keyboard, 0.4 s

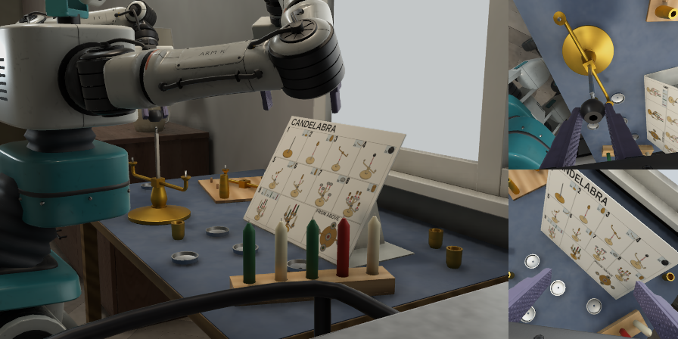R 89 95 1122, 17 92 35, 90 0 -43, 128. L -240 140 1417, 16 91 -38, 92 0 39, 36. Base. Camera 401, 0 19 98, 100 0 0

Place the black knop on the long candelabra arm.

L> f8 s1 x10
